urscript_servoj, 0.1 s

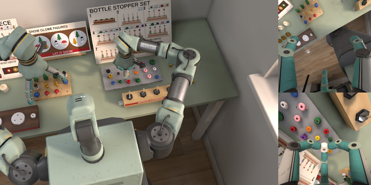R joints 85 38 -91 98 -128 105 97, 514 -193 89, 1 0 -100, -35 94 0, 20, tips 0 -19 132, 16 9 132, -16 8 132. L joints 119 38 -78 117 -102 131 -51, 351 153 376, 0 0 -100, 0 -100 0, 142, tips 0 82 147, 71 -41 147, -71 -41 147. Torso joints 349. Base. Camera -248 -54 1315, 45 -13 -88, -22 -98 3
servoj([1.4823, 0.6671, -1.5820, 1.7179, -2.2338, 1.8273, 1.6920]) # right
rq_move(219) # right
set_thumb([0.000, -0.019, 0.132]) # right
set_index([0.016, 0.009, 0.132]) # right
set_middle([-0.016, 0.008, 0.132]) # right
servoj([2.0837, 0.6575, -1.3643, 2.0453, -1.7887, 2.2869, -0.8935]) # left
rq_move(0) # left
set_thumb([0.000, 0.082, 0.147]) # left
set_index([0.071, -0.041, 0.147]) # left
set_middle([-0.071, -0.041, 0.147]) # left
set_torso([0.349])
set_base([0.000, 0.000, 0.0000])

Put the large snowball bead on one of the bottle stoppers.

servoj([1.5360, 0.8276, -1.5617, 1.9857, -2.2114, 1.9034, 1.7595]) # right
rq_move(246) # right
set_thumb([0.000, -0.014, 0.129]) # right
set_index([0.009, 0.005, 0.128]) # right
set_middle([-0.009, 0.005, 0.128]) # right
servoj([2.0838, 0.6571, -1.3655, 2.0444, -1.7897, 2.2870, -0.8945]) # left
